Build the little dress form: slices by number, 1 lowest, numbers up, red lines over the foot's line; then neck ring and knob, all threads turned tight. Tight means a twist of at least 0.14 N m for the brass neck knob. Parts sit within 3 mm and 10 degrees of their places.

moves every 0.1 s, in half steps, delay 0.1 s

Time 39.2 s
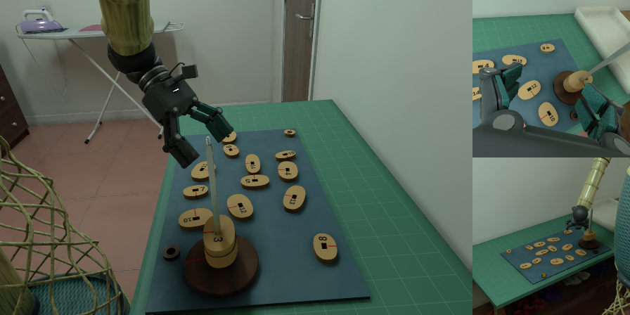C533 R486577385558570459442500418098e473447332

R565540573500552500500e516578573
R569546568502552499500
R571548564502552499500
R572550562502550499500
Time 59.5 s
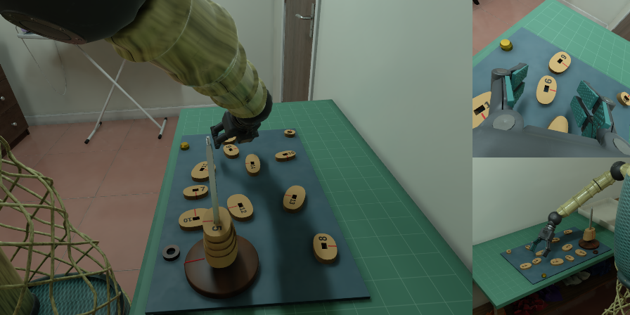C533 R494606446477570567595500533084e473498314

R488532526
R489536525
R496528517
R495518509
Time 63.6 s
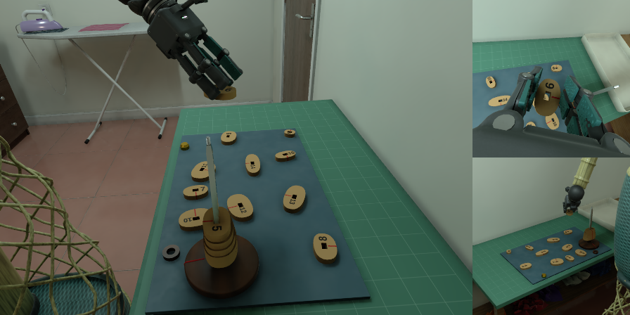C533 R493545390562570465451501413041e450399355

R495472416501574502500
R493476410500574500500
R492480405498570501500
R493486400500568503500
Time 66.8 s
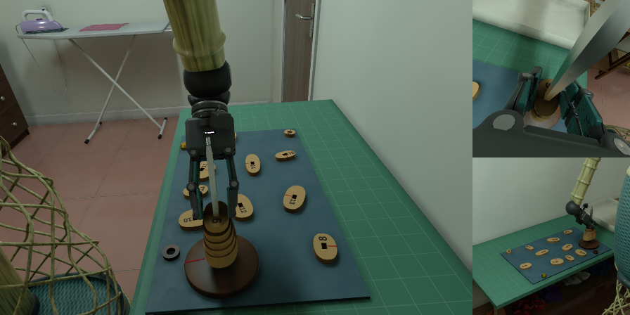C533 R490585348504570429400501495041e470435344

hold
hold
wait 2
R498500501500500500534
hold
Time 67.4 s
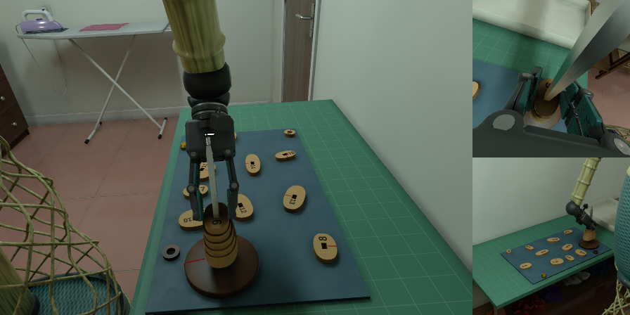C533 R490586348505570429400501495041e470435344

hold
hold
hold
hold
R499490508
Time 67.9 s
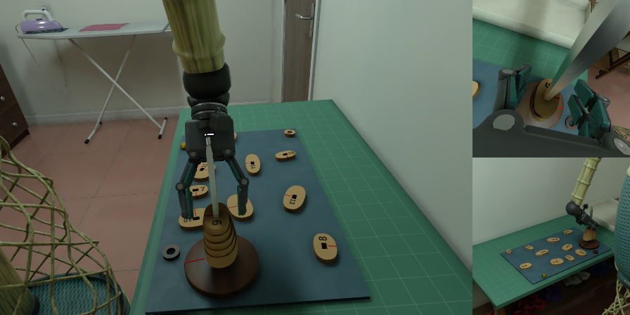C533 R490586348505570429400501495075e470435344

R498476523
R496460545
R490448570500498500500
R482456592500496500500
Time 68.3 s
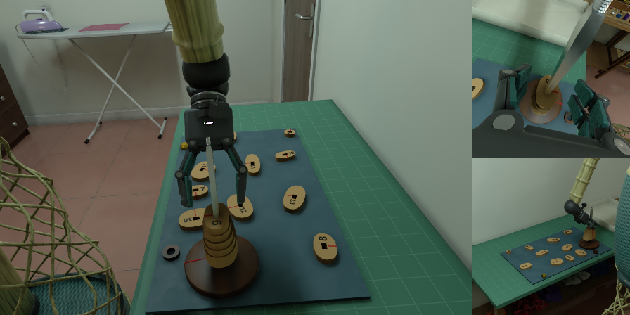C533 R489581354505570429400501495075e469432346

R473482605500494500500
R465512609498494501500e499520587
R463538606498492501500
R460558600501492502500
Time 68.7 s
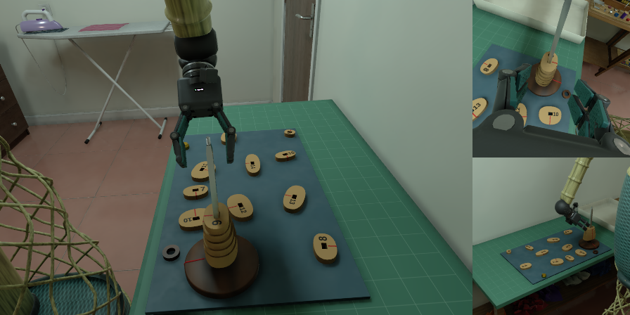C533 R484576376507570429400501491075e467431360

R461572589501492502500
R464584579500492500500
R466592575500492500500
R471582565501492502500e502586550
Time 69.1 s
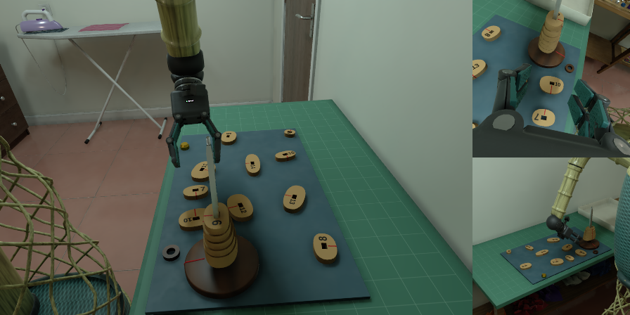C533 R475592396511570429401500485075e468446379

R478564549503494500500e510580512
R488538526e511554494
R495516507e505522496
R498502501
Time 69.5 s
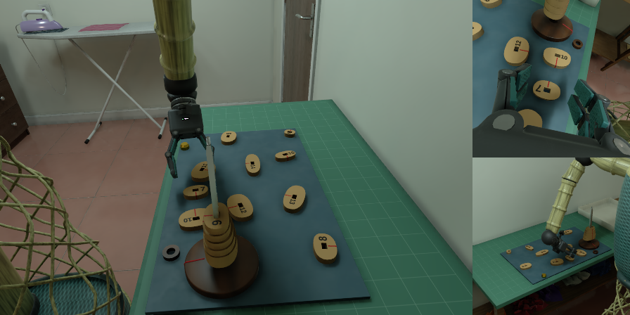C533 R471606407514570430402500481075e470463386

hold
hold
hold
hold
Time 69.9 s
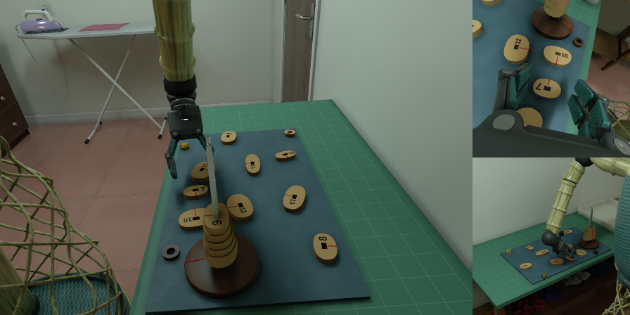C533 R470607408514571431402500481075e470463385

R502498499
hold
hold
R499500498
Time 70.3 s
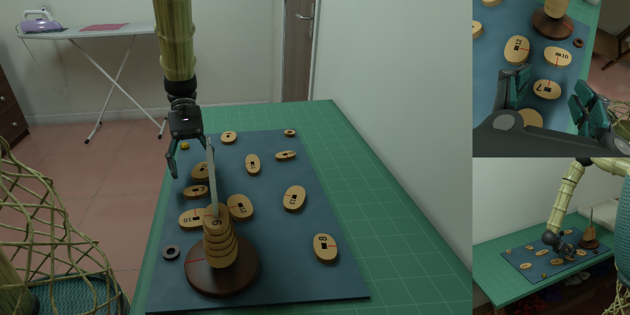C533 R471606407514571431402500481075e470463385

hold
R500502497
R504516486
R507530476
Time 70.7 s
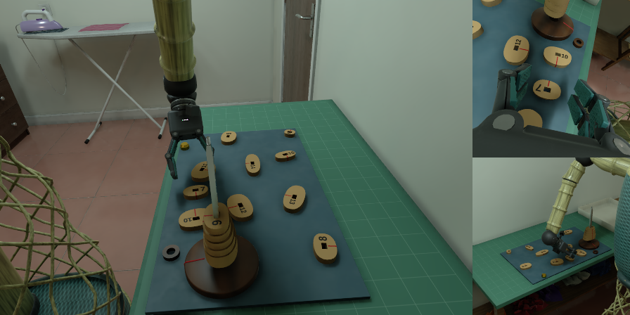C533 R471607407514571431402500481075e470463385

R504534476
R502530483
R501520492500498500500
R502510496
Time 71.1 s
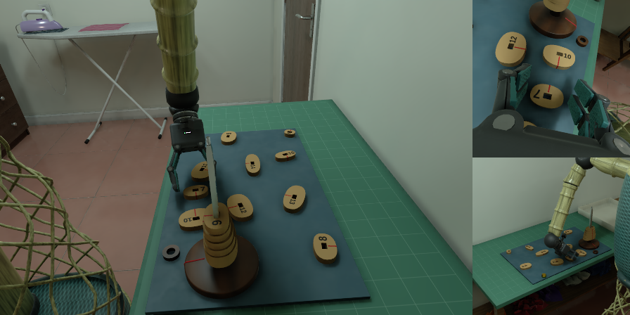C533 R472613402514571430402500481075e471468383

hold
hold
R500500500
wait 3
R498500501
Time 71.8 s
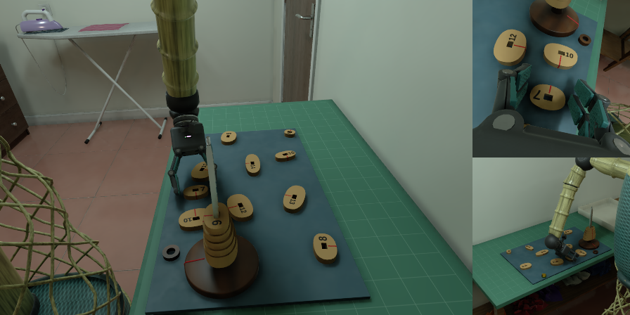C533 R472615402514571431402500480075e471469383

R497500503
hold
hold
hold
R500500500500500500480
